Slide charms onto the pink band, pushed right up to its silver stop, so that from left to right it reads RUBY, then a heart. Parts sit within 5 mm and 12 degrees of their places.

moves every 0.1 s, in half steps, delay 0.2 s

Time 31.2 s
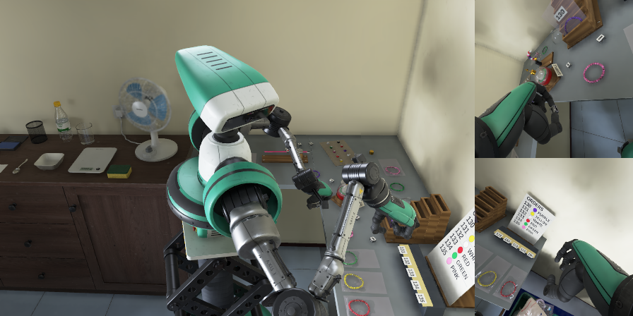C532 R587673439500600501600500493017t517524606i517569608m506543574r490540566l479539560e522669380 L561731546484595528414501448005t518468606i518440608m506456565r490458558l478459552e529673600

L432502610501458502500e414484570
L435502611501458502500e403486565
L438502612501458502500e394482560
L439504611501460502500
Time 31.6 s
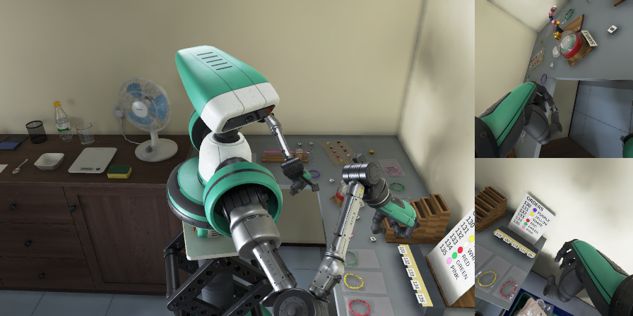C532 R587673439500600501600500493017t517524606i517569608m506543574r490540566l479539560e522669380 L546731568477595522432500426005t518468606i518440608m506456565r490458558l478459552e515664615

L442504612501462502500
L444504611501464502500
L445504613501466502500
L447504614501470502500
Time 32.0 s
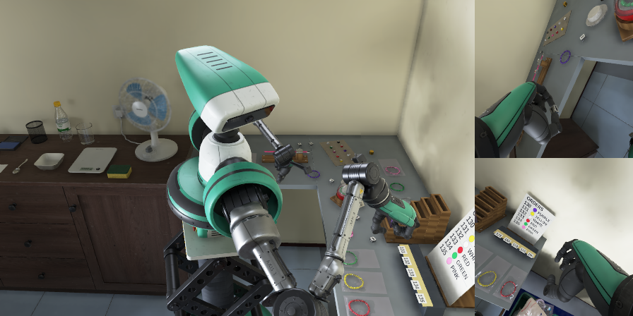C532 R587673439500600501600500493017t517524606i517569608m506543574r490540566l479539560e522669380 L533732592471595514456500410005t518468606i518440608m506456565r490458558l478459552e490660626

L451504616502474499500
L454506617502476499500
L460506621502478499500
L467508622500482500500e437490487
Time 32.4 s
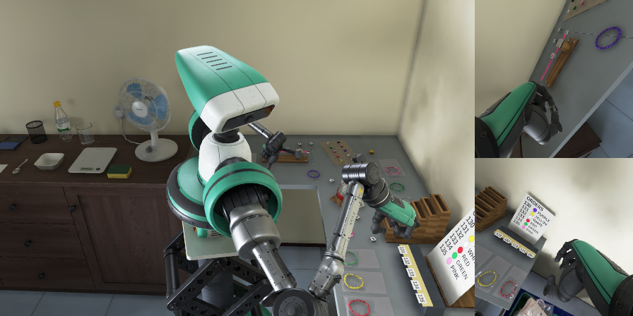C532 R587673439500600501600500493017t517524606i517569608m506543574r490540566l479539560e522669380 L522733616469595507476500403005t518468606i518440608m506456565r490458558l478459552e465655628

L474508618500486500500e455496487
L480510611502488499500e476498492
L484516598503492501500e495500498
L490522579503494501500
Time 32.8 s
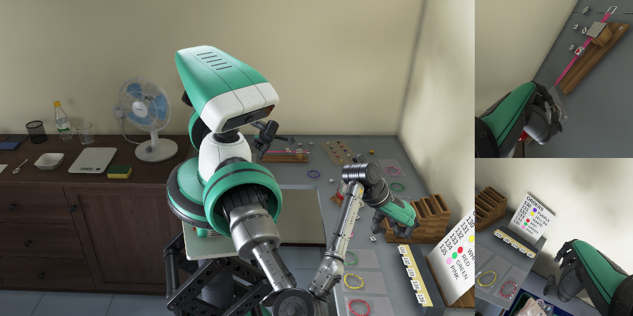C532 R587673439500600500600500493017t517524606i517569608m506543574r490540566l479539560e522669380 L515735641468595503489499401005t518468606i518440608m506456565r490458558l478459552e451652625

L495526552502496499500
L496528524
L501520506
Lt500499499i500503498
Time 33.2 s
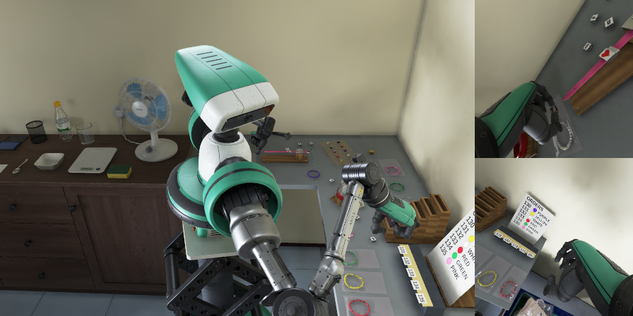C532 R587673439500600500600500493017t517524606i517569608m506543574r490540566l479539560e522669380 L513740656467594502494500400005t518468606i518440608m506456565r490458558l478459552e451652625

Lm500500501r500500501l501500501
Lm500500502
Lr500500502l501501502
L501498502499504498500m500500502
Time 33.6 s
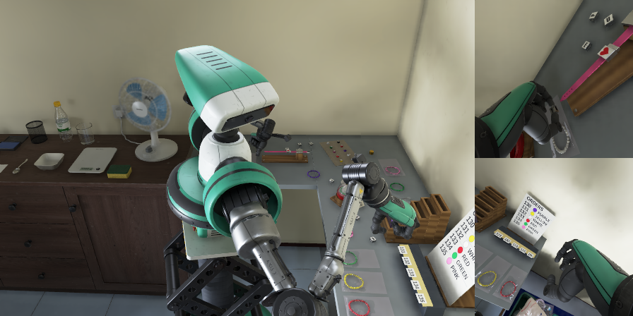C532 R587673439500600500600500493017t517524606i517569608m506543574r490540566l479539560e522669380 L513742656468595502493500400005t518468606i518440608m506456565r490458558l479459553e453652625

L506494504498512496500
L511492504497516495500
L514492502497514495500
L518496500498508496500
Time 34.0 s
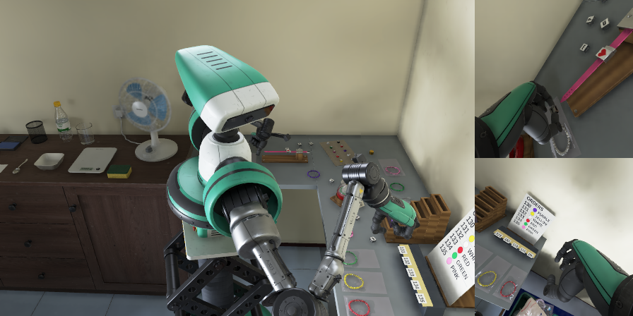C532 R587673439500600500600500493017t517524606i517569608m506543574r490540566l479539560e522669380 L514741656469595503488499401005t518468606i518440608m506456568r490458560l479460554e452652625

L520498499
L518500500
L511500499
L506500499
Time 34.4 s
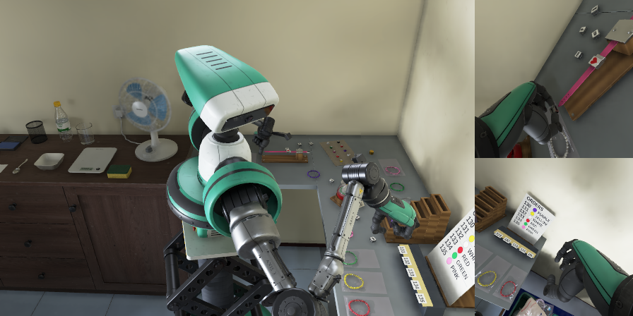C532 R587673439500600500600500493017t517524606i517569608m506543574r490540566l479539560e522669380 L518740657471596504483499402005t518468606i518440608m506456568r490458560l479460555e452652625

hold
L503500501
L504500500
hold
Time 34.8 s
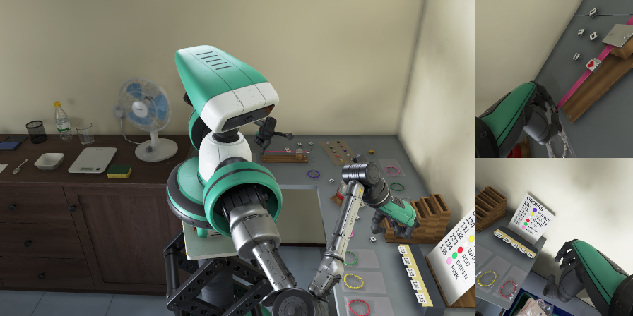C532 R587673439500600500600500493017t517524606i517569608m506543574r490540566l479539560e522669380 L519740656471596504483499401005t518468606i518440608m506456568r490458560l479460555e453652625

L504500498
hold
L502500499
hold
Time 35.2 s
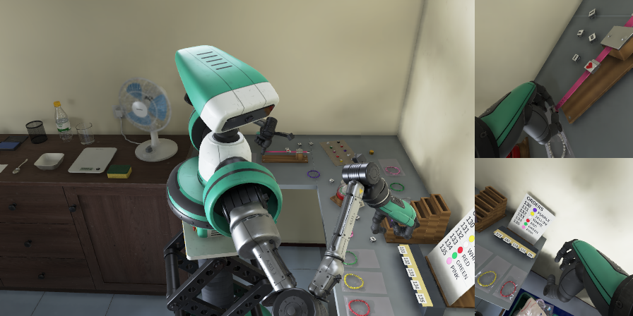C532 R587673439500600500600500493017t517524606i517569608m506543574r490540566l479539560e522669380 L520740656471596504483499401005t518468606i518440608m506456568r490458560l479460555e454652625

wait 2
L507498501
L517498498
L528498497
L538498496
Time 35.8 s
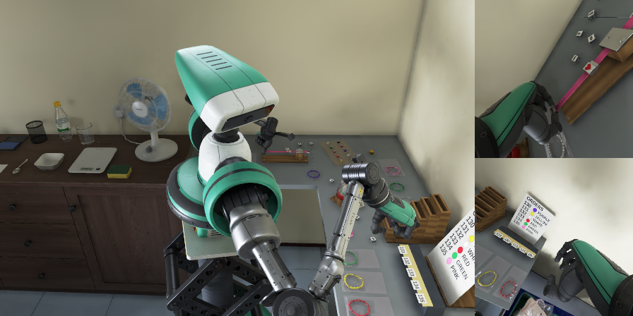C532 R587673439500600500600500493017t517524606i517569608m506543574r490540566l479539560e522669380 L521740656471596504483499401005t518468606i518440608m506456568r490458560l479460555e455653626

L550498497
L556498496
L560498495
L558498495
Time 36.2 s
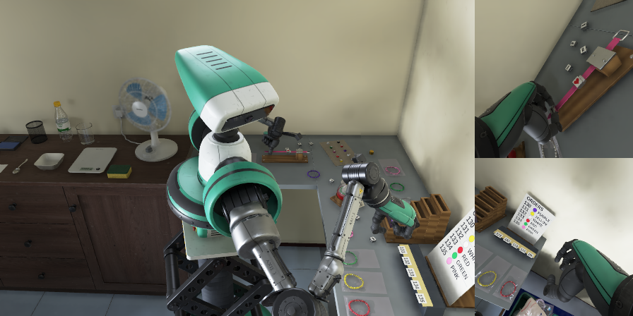C532 R587673439500600500600500493017t517524606i517569608m506543574r490540566l479539560e522669380 L530740656471596504483498401005t518468606i518440608m506456568r490458560l479460555e461654627

L552498496500502500500
L540498495
L530498496t500498498m500500499r499500499
L520498499i500504499l500499499
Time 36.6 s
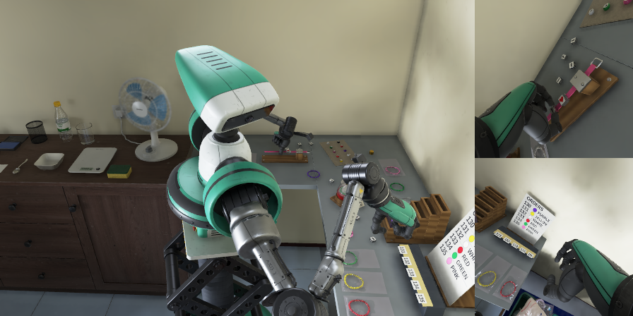C532 R587673439500600500600500493017t517524606i517569608m506543574r490540566l479539560e522669380 L541740655471596503482498402005t518468606i518440608m506456568r490458560l479460555e472656628

L511498499t500497498i501505499m500500498r500499498
L506498499m500500498r500499498l500499498
hold
L502500499
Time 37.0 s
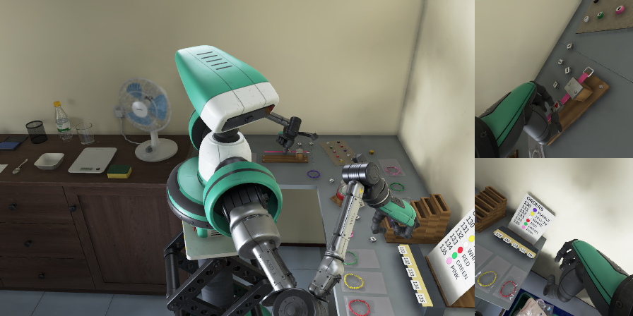C532 R587673439500600500600500493017t517524606i517569608m506543574r490540566l479539560e522669380 L545740654471596503482498402005t517468606i518440609m506456566r490458559l479459554e477656628

L502500499
hold
Lt500498499i500503498
Lt500499499i500501499
Lt500501500i500499500
Lt500502500i500499500
Lt500503500i500498500
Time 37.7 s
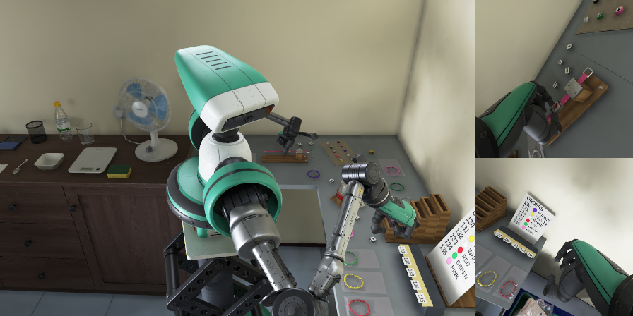C532 R587673439500600500600500493017t517524606i517569608m506543574r490540566l479539560e522669380 L545740654471596504482498402005t517468606i518439609m506456565r490458558l478459552e477657628

Lt500503501i500498500
Lt500505500i500494500m500500501r500500501l500500501
Lt500505500i499493499m500501505r500500502l500500503
Li499495499m500500506r500503504
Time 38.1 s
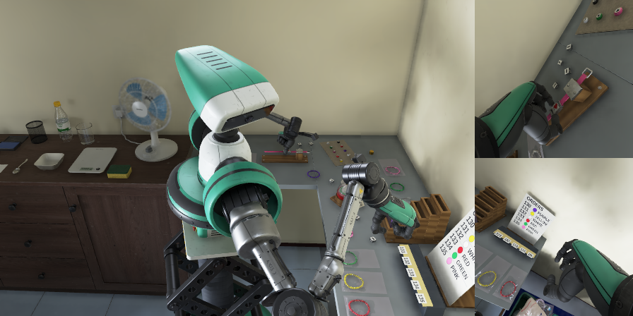C532 R587673439500600500600500493017t517524606i517569608m506543574r490540566l479539560e522669380 L546740654471596504482498402009t517471606i518437609m506456565r490458558l478459552e477657628

Lm500500506r500503504l501502505
L500498500m500500504r500502504l501502503
L500484500m500500503r500500502l501501503
L501464497r500500502l500500502
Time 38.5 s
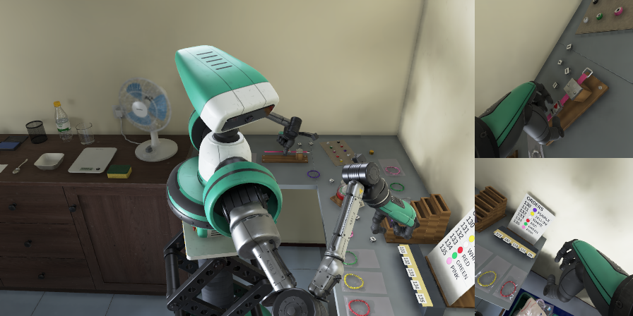C532 R587673439500600500600500493017t517524606i517569608m506543574r490540566l479539560e522669380 L545740654471596504482498402017t517476606i517431608m506456571r490460562l478459556e477657628

L505436488500502500500
L514414475500506500500r500500502
L527410451500510500500r500499501
L539418427501512502500r500499501
